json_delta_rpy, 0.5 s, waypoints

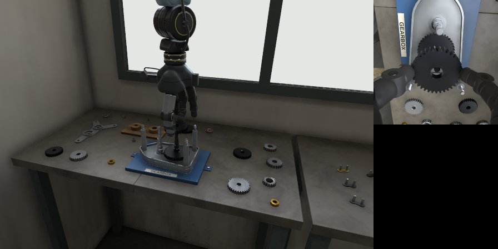R 550 246 146, 1 1 -100, 83 56 1, 62, tips 0 -42 175, 30 94 176, 0 43 178, -30 95 176. Camera 147 -300 463, 57 70 -43, 78 -63 1

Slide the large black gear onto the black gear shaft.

{"arm": {"position": {"x": 0.8, "y": 0.0, "z": -67.0}, "rotation": {"roll": 0.0, "pitch": 0.0, "yaw": 0.1}, "grip": 0.32, "thumb": {"thumb_x": 0.0, "thumb_y": 22.2, "thumb_z": -5.0}, "index": {"index_x": 0.0, "index_y": 0.1, "index_z": -0.1}, "middle": {"middle_x": 0.0, "middle_y": -33.1, "middle_z": -8.7}, "ring": {"ring_x": 0.0, "ring_y": 0.1, "ring_z": -0.2}}}
